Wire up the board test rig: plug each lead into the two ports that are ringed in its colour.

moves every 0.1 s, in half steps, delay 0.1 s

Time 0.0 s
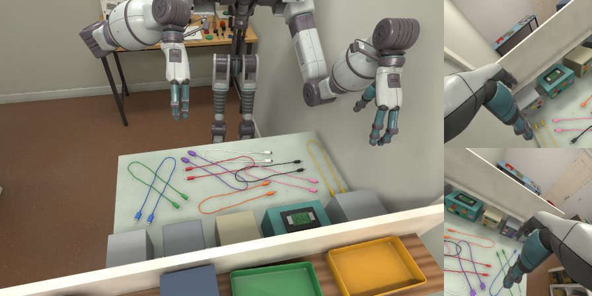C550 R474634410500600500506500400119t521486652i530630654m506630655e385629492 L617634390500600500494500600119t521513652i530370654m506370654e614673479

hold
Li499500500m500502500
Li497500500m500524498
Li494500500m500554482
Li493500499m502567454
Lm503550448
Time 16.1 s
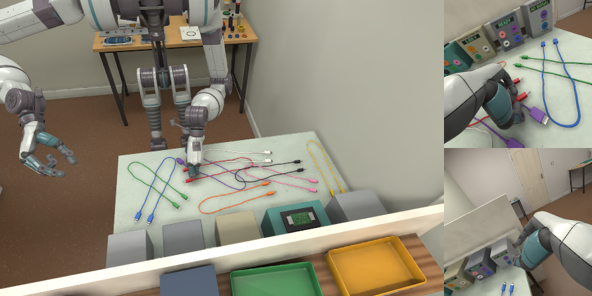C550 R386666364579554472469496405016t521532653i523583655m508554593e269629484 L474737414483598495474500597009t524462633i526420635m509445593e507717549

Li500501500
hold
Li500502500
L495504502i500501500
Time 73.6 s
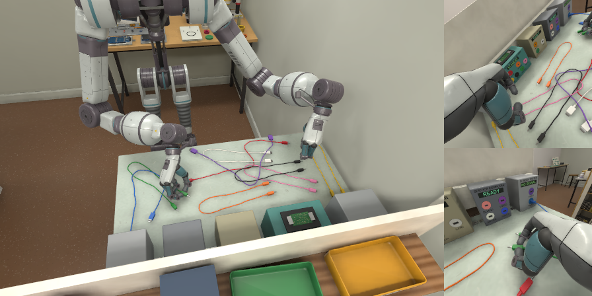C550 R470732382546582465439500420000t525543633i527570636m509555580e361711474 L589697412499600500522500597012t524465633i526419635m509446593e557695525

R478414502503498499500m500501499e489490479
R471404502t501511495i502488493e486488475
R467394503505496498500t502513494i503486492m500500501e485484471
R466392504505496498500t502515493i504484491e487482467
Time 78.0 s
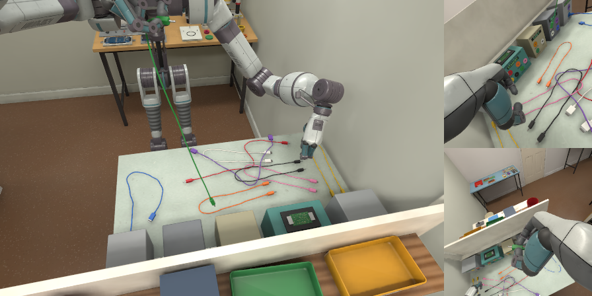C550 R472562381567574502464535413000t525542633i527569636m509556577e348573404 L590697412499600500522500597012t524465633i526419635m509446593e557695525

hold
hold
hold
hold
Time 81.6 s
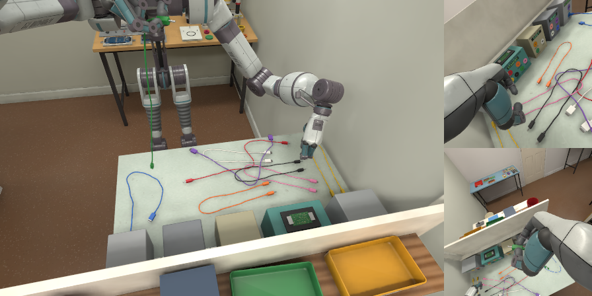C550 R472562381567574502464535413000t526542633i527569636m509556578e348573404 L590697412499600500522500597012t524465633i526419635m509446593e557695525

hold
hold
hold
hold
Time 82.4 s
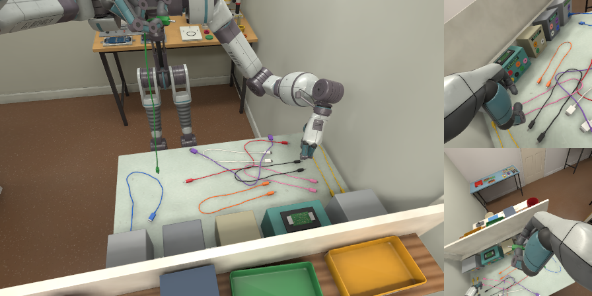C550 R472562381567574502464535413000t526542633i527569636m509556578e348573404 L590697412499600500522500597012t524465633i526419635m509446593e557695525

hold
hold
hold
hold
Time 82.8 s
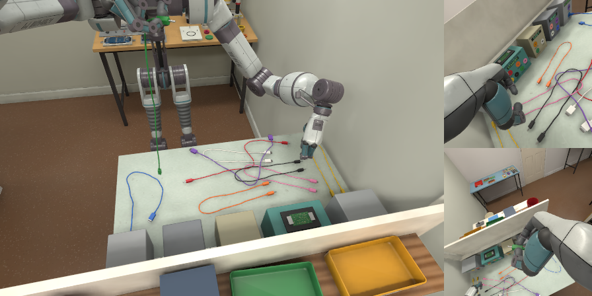C550 R472562381567574502464535413000t526542633i527569636m509556578e348573404 L590697412499600500522500597012t524465633i526419635m509446593e557695525

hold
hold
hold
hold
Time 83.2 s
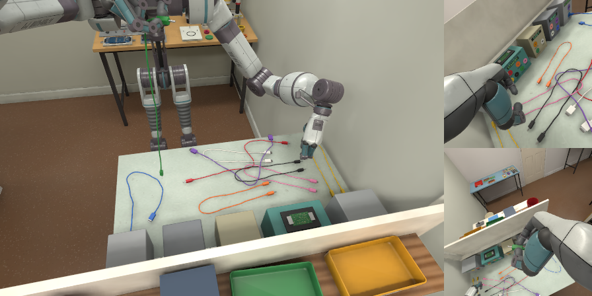C550 R472562381567574502464535413000t526542633i527569636m509556578e348573404 L590697412499600500522500597012t524465633i526419635m509446593e557695525

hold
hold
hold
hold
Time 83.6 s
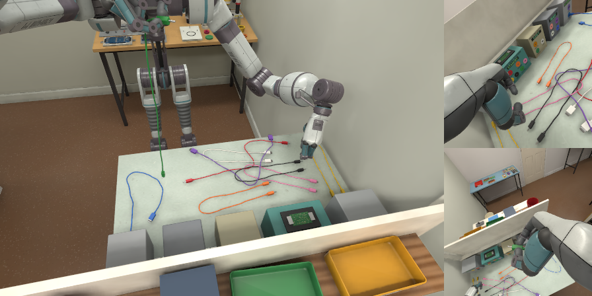C550 R472562381567574502464535413000t526542633i527569636m509556578e348573404 L590697412499600500522500597012t524465633i526419635m509446593e557695525

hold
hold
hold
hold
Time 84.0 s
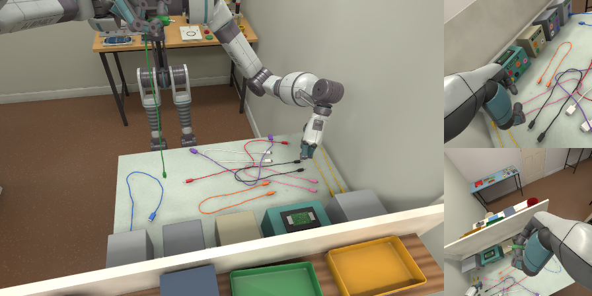C550 R472562381567574502464535413000t526542633i527569636m509556578e348573404 L590697412499600500522500597012t524465633i526419635m509446593e557695525

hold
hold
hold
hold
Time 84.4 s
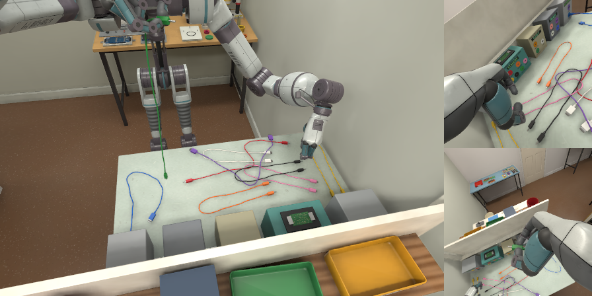C550 R472562381567574502464535413000t526542633i527569636m509556578e348573404 L590697412499600500522500597012t524465633i526419635m509446593e557695525

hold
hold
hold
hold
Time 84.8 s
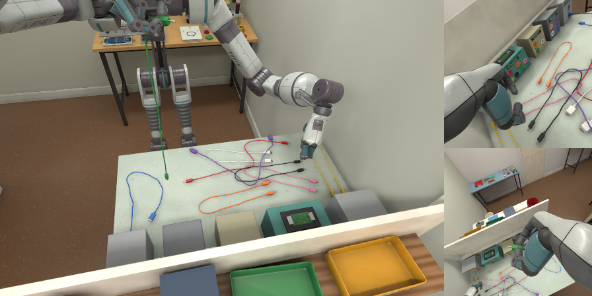C550 R472562381567574502464535413000t526542633i527569636m509556578e348573404 L590697412499600500522500597012t524465633i526419635m509446593e557695525

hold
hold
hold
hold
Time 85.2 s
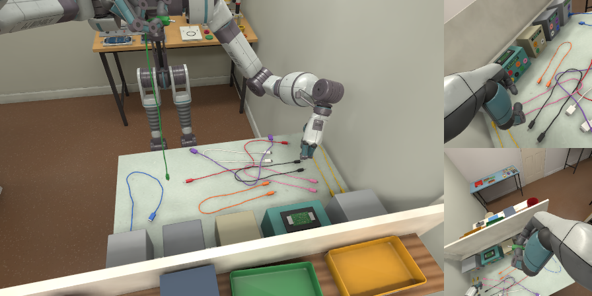C550 R472562381567574502464535413000t526542633i527569636m509556578e348573404 L590697412499600500522500597012t524465633i526419635m509446593e557695525

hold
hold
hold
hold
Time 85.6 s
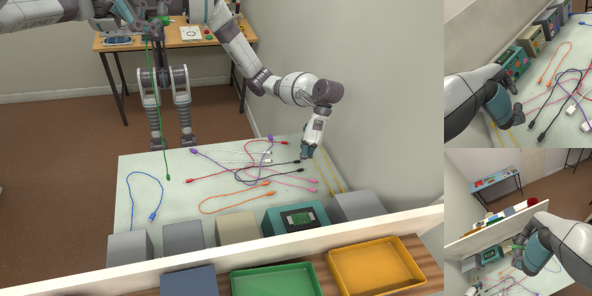C550 R472562381567574502464535413000t526542633i527569636m509556578e348573404 L590697412499600500522500597012t524465633i526419635m509446593e557695525

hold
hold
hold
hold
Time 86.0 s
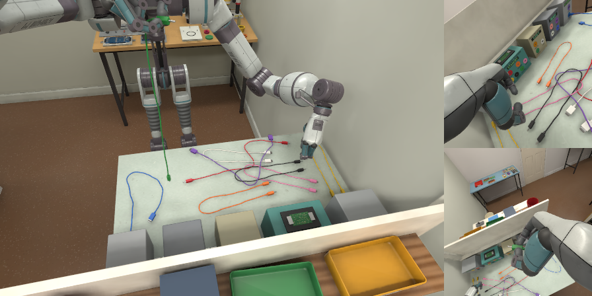C550 R472562381567574502464535413000t526542633i527569636m509556578e348573404 L590697412499600500522500597012t524465633i526419635m509446593e557695525

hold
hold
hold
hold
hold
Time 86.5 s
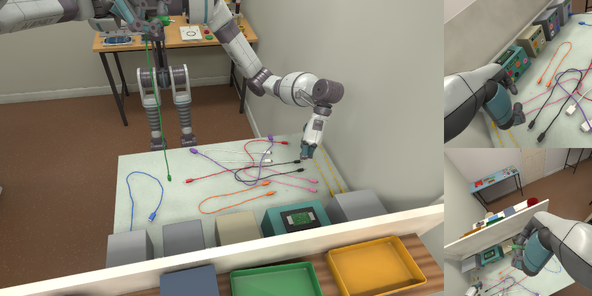C550 R472562381567574502464535413000t526542633i527569636m509556578e348573404 L590697412499600500522500597012t524465633i526419635m509446593e557695525

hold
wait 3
R500504500
R502518501
R504538500503500499500t503510496m500500501
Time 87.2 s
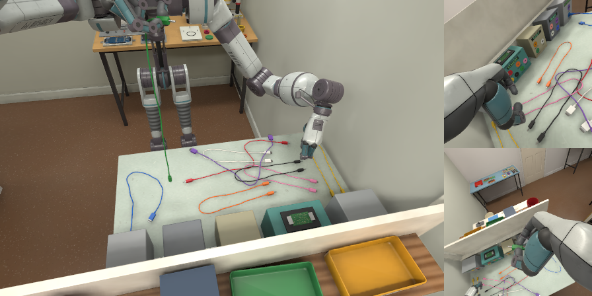C550 R472562381567574502464535413000t526542633i527569636m509556578e348573404 L590697412499600500522500597012t524465633i526419635m509446593e557695525

R508558496505502498500
R510574495506504496500e491542495
R513590494509506493500e487552495
R515602495512508492500e487562495
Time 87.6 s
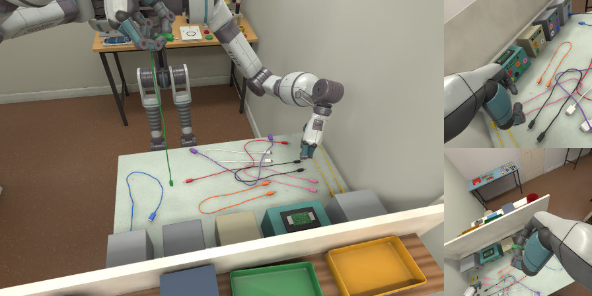C550 R473572380568573503464537415000t527542633i527569636m509556578e347579403 L590697412499600501522500597012t524465633i526419635m509446593e557695525

R515610495512508492500e487570495
R515612495510508491500e488572498
R513612494510510491500e487572500
R514612497510512491500e491570501
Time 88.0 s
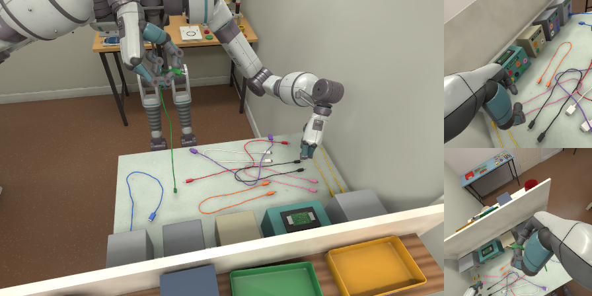C550 R477593379573569504462546420000t527542633i527569636m509556578e344592402 L590697412499600500522500597012t524465633i526419635m509446593e557695525

R516612497507512492500e495568502
R518612496507512494500e499566502
R518612496507514494500e503566503
R520610497504514495500e509564504
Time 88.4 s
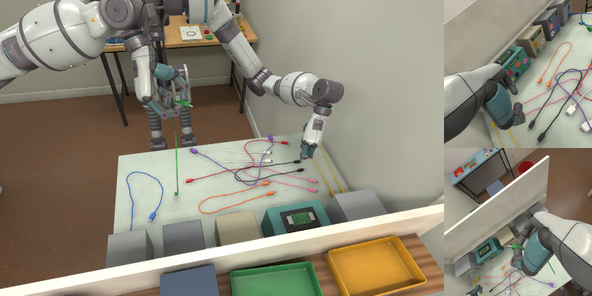C550 R480616378577564502458552426000t527542633i527569636m509556578e343606402 L590697412499600500522500597012t524465633i526419635m509446593e557694525

R525608496503516497500e516560502
R527610497503518497500e523560500
R529610498503518499500t501510496e530560500
R529608496500520500500t501513495i502488493e536556501
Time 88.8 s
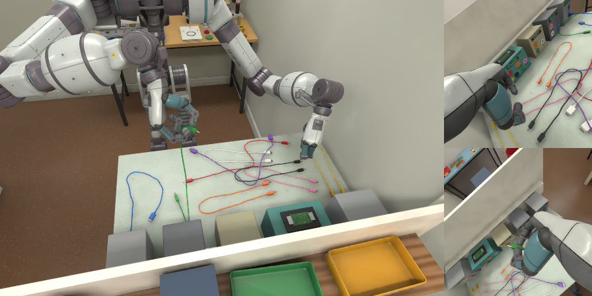C550 R485638377578562496452556432000t527542633i527569636m509556578e346619403 L589697412499600501522500597012t524465633i526419635m509446593e557694525

R531606497499522502500t501510496i502490494e545552500
R533608497499522504500t501513495i502488493e555576506
R537606499498522506500t502515493i503486491e572614518
R537606497499524508500t502517492i504484490e580618526
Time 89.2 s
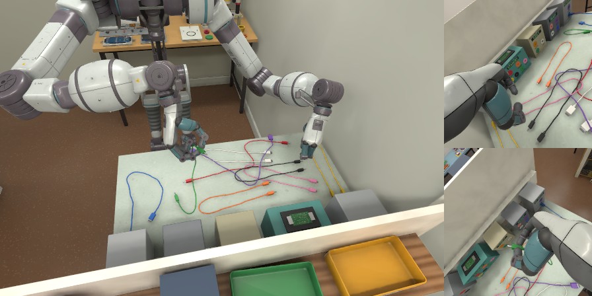C550 R491660376576563485442555440000t527542634i527569636m509556578e354631403 L589697412499600501522500597012t524465633i526419635m509446593e557695525

R539606498498528510500t502519490i504482488e587610530
R542602496496528511500t502521489i504480487e591592532
R546604498498528512500t503522488i505480486e592560522
R549602495497530514500t502522488e594536516
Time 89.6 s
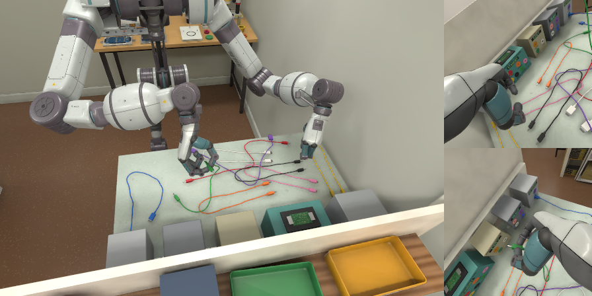C550 R498681375568567472430551450000t527542634i527569636m509556578e371653409 L590697412499600501522500597012t524465633i526419635m509446593e557695525

R550598491496532516500i504479486e607544527
R555600491498532516500e618568549
R559600490499532519500e628574563
R562594487499532519500e637562568
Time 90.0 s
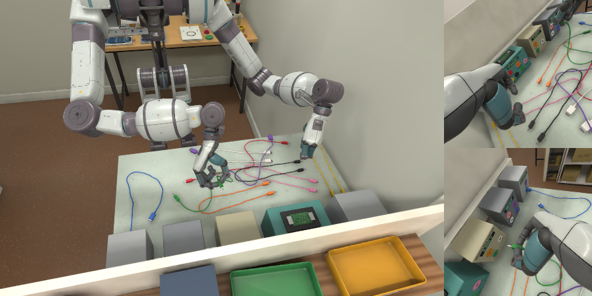C550 R507702373554573458416543466000t527543634i528569636m509556578e391663415 L590697412499600501522500597012t524465633i526419635m509446593e557694525

R561588480499530519500e639540569
R557584472500528517500e634520563
R546570464501522513500e613498546
R533558459501514509500e586484528
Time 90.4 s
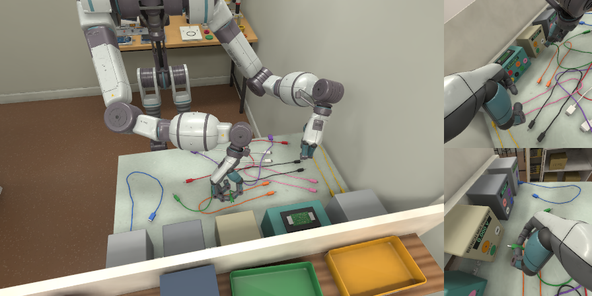C550 R519720369535579450406531484000t527543634i528569636m509556578e418672428 L590697412499600500522500597012t524465633i526419635m509446593e557694525

R518538458e550478508
R510522463e528478500
R503510475e512486496
hold
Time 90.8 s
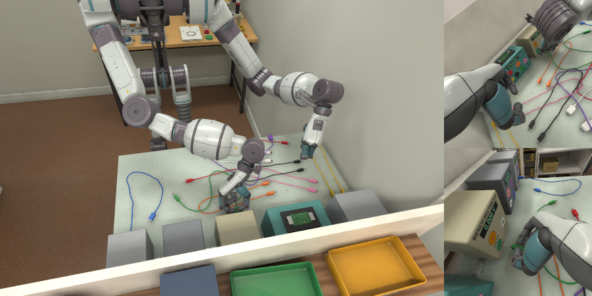C550 R523729361528581448404527490000t527543634i528569636m509556578e431669431 L590697412499600501522500597012t524465633i526419635m509446593e557695525

R501502498t502520489i504481487
Rt501516492i503484490m500500499
Rt501512495i502488493m500500498
Rt500510495i502490494
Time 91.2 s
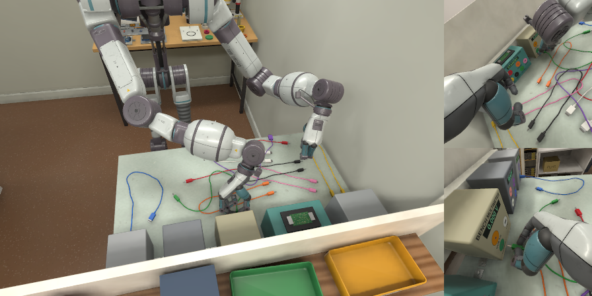C550 R524730360529580448404527490000t527542634i527569636m509556578e432668431 L590697412499600501522500597012t524465633i526419635m509446593e557694525

Rm501500500
R499498497500498500500m500500501
R499498491502492501500e490490486
R499498485504488501500e484484479
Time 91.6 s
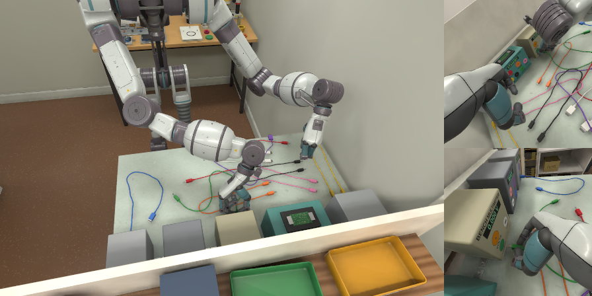C550 R524730359529580448404528490000t527542633i527569636m509556577e431668431 L590697412499600500522500597012t524465633i526419635m509446593e557694525

R498496482504486501500t501511495i502489494e483482477
R499498485504490500500e486484480
R500498489i502490494e493482485
R501498492e500482487
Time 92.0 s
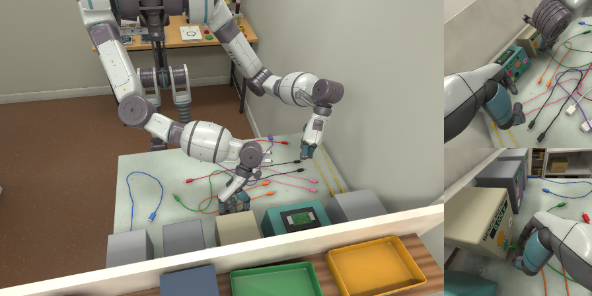C550 R524729357532582452405527483000t527542633i527569636m509556578e429665427 L590697412499600500522500597012t524465633i526419635m509446593e557695525

R503498493e504482491
R502502494e505488493
R504500495
R501500496i502489494
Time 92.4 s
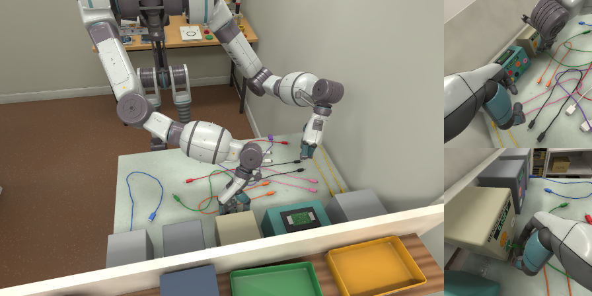C550 R524729355533582453406528482000t527542633i527569636m509556578e429661425 L590697412499600501522500597012t524465633i526419635m509446593e557695525

Rt501513494i503487492
Rt501516493i503485491
Rt501518491i503483489
Rt501519490i502481487
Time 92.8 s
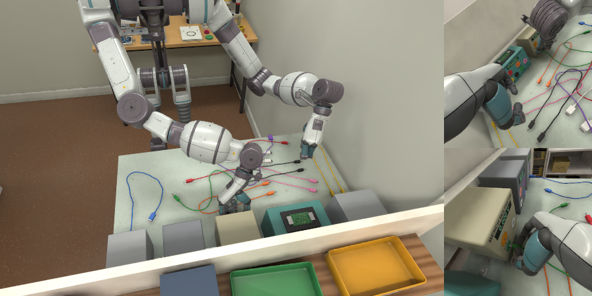C550 R524729355533582453406528482000t527543633i529569636m509556578e429661425 L589697412499600500522500597012t524465633i526419635m509446593e557695525

Rt502521489i502478486
hold
Ri504479486
hold
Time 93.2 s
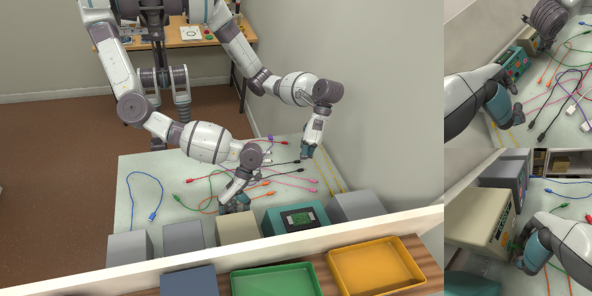C550 R524729355533582453406528482000t526543634i527570636m509556578e429661425 L590697412499600500522500597012t524465633i526419635m509446593e557695525

Rt503520489i505480487
R501502496t503522488i505478485
R503502493t503523487i505477484
R504502489
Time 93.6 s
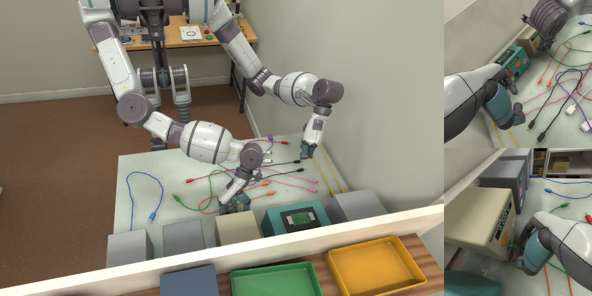C550 R524729355533582453406528482000t526543634i527570636m509556578e429661425 L590697412499600500522500597012t524465633i526419635m509446593e557695525

R506502485
R506502485
R505502487
R504502484
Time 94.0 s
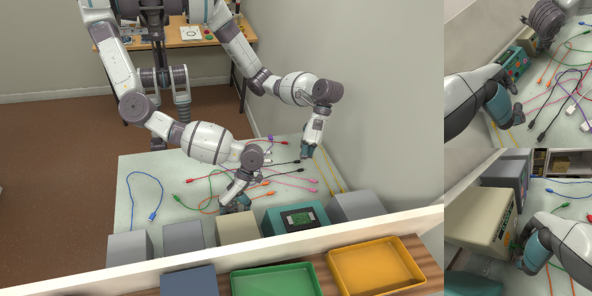C550 R525729353533582453405528483000t526543634i527570636m509556578e431660425 L589697412499600500522500597012t524465633i526419635m509446593e557695525

R504502482500498500500
R505502481
R505502481t502523487
hold
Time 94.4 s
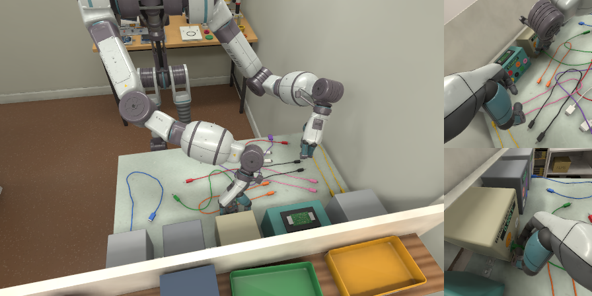C550 R525729352533582453406528482000t526543633i527570636m509556578e431660425 L589697412499600500522500597012t524465633i526419635m509446593e557695525

R505502487
hold
hold
R504500491
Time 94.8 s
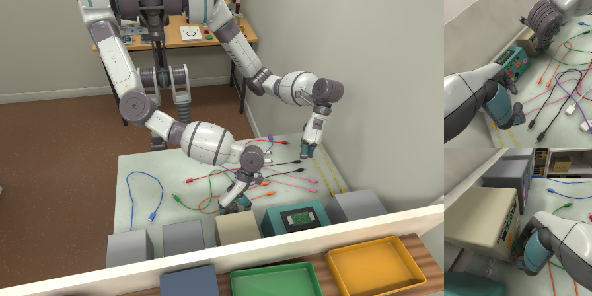C550 R525729352533582453406528482000t525544633i527570636m509556578e432660425 L589697412499600500522500597012t524465633i526419635m509446593e557695525

R503500493
R501500496
R500498500
hold
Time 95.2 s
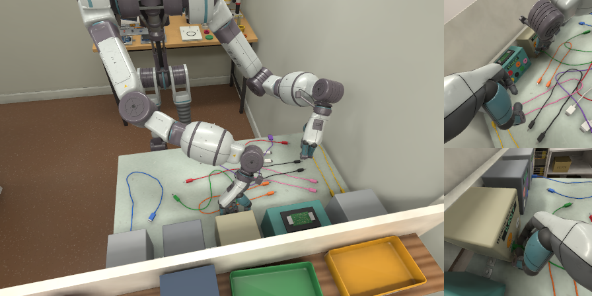C550 R525729352533582453406528482000t525543633i527570636m509556578e431660425 L590697412499600500522500597012t524465633i526419635m509446593e557695525

R500500500t502518491i503482489
Rt501506497i501493497
R501500498t500499500i499500500
Ri499501500
